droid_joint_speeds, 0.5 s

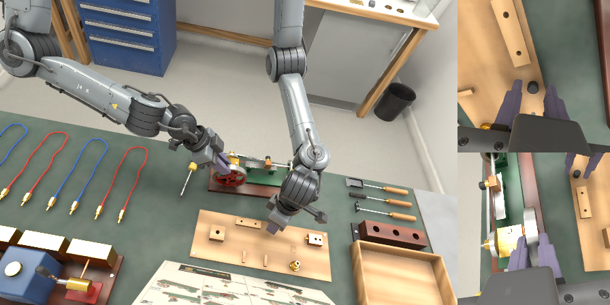R joints 28 17 -72 90 -38 -32 36, 342 132 119, 10 62 -78, 99 -16 0, 16. L joints 13 8 2 67 -36 -78 -97, 483 275 32, 0 0 -100, -77 63 0, 32. Torso joints 753. Base. Camera 777 13 768, -59 16 -79, 10 99 13

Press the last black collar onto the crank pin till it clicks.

[0.00, 0.00, 0.00, 0.00, 0.00, 0.00, 0.00, 0.94, 0.02, 0.03, -0.06, -0.09, 0.05, 0.08, 0.00, 1.00, 0.000, 0.000, 0.000, 0.000]
